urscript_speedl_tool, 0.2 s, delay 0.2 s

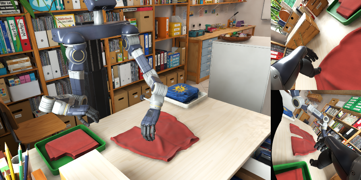R -251 554 936, 46 88 6, 88 -47 10, 44, tips 15 17 124, 21 76 125, 4 76 125, -13 77 121, -28 79 109. L 44 615 872, 13 98 -11, 65 0 76, 29, tips 15 -25 124, 21 -69 125, 4 -69 125, -13 -69 121, -27 -71 110. Base. Camera 717, -2 38 92, 100 5 0

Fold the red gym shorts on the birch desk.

speedl(in_tool([-0.047, 0.077, 0.065, 0.05, -0.05, 0.10]), a=5) # right
rq_move(192) # right
set_thumb([0.006, 0.062, -0.010]) # right
set_index([0.000, -0.024, -0.005]) # right
set_middle([0.000, -0.009, -0.005]) # right
set_ring([0.000, -0.006, 0.000]) # right
set_little([0.000, -0.005, 0.000]) # right
speedl(in_tool([-0.048, 0.091, -0.002, 0.05, -0.05, -0.02]), a=5) # left
rq_move(167) # left
set_thumb([0.000, 0.000, 0.000]) # left
set_index([0.000, 0.000, 0.000]) # left
set_middle([0.000, 0.000, 0.000]) # left
set_ring([0.000, 0.000, 0.000]) # left
set_little([0.000, 0.000, 0.000]) # left
set_base([0.000, 0.000, 0.00])
